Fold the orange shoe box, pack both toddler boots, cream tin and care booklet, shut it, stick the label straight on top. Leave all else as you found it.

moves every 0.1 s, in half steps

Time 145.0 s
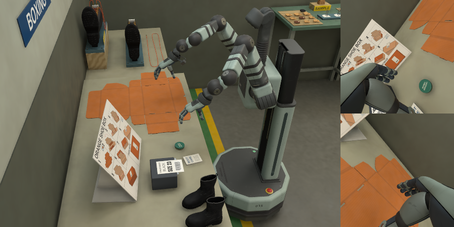C535 R490728654500600501400500495081t513490603i518589604m503590605r489590602e565670702 L521735567500600501600500504080t513510603i518411604m503411605r489410602e584663613

R501498501 L501498501
R501496501 L501494501
R501486501e499488499 L501486501e497488500
R504472502e497474500 L503472500e497472500
R504458502e497462500 L504458502e497460500
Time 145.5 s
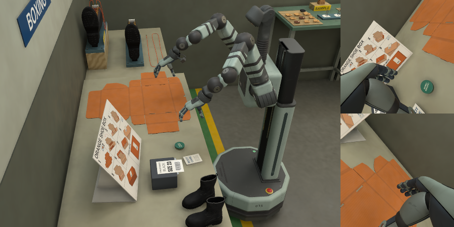C535 R490724654500600501400500495081t513490603i518589604m503590605r489590602e566668702 L521731567500600501600500504080t513510603i518411604m503411605r489410602e584660613

R504450502e500458497 L504450502e500456500
R501446501e502456496 L501446501e501456499
R501452501e500458497 L501450501e499458499
R501456501e496460498 L501456501e497458500
R501454501e499458499 L501454501e497458500
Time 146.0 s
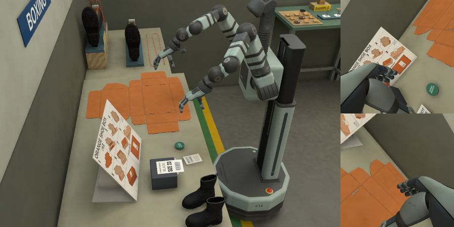C535 R490712654500600501400500495081t513490603i518589604m503590605r489590602e566656702 L521718567500600501600500504080t513510603i518411604m503411605r489410602e585649613

R501456501e497458500 L501456501e497458500
R503454503e499458499 L503454500e499458499
R504458502e497460500 L504458502e497458500
R501456501e496460498 L503456503e497458500
R501458501e496460498 L501456501e497458500
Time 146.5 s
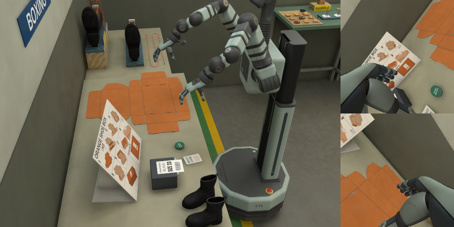C535 R490700654500600501400500495081t513490603i518589604m503590605r489590602e566645702 L521707567500600501600500504080t513510603i518411604m503411605r489410602e585637613

R501456501e499458499 L501456501e497458497
R504456502e499458499 L501456501e497458497
R504458502e497460500 L501460501e496458498
R501468501e493462501 L503468500e492462500
R501482501e493476501 L504482502e492474500
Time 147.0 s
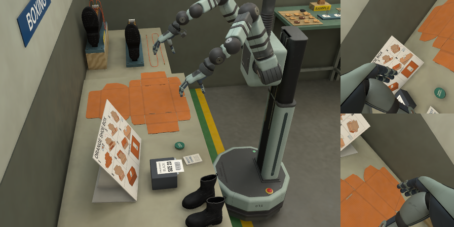C535 R490691654500600501400500495081t513490603i518589604m503590605r489590602e566634702 L521697567500600501600500504080t513510603i518411604m503411605r489410602e584626613

hold
hold
hold
hold
hold
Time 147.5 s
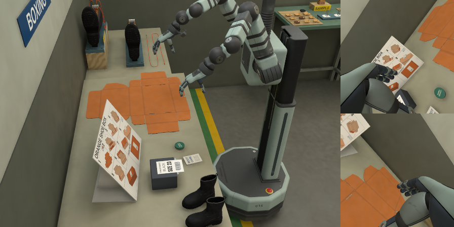C535 R490691654500600501400500495081t513490603i518589604m503590605r489590602e565633702 L521697567500600501600500504080t513510603i518411604m503411605r489410602e584625613

B500496501
B499485503
B498470506
B497456510
L502492517 B497445512
